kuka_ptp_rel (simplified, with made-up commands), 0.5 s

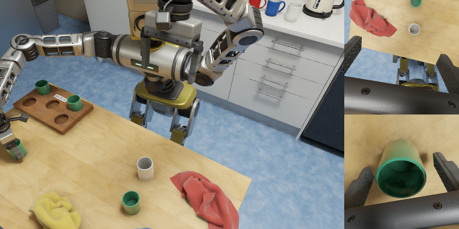R joints 102 55 -117 77 -79 75 -136, 504 -383 844, 0 0 -100, 42 91 0, 88. L joints 161 27 -119 62 -45 115 -153, 383 220 1322, 21 -2 -98, -9 -100 0, 110. Torso joints 337. Base. Camera 832 422 1691, -64 -27 -72, -40 92 1

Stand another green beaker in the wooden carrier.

R: GRIP(74.0)
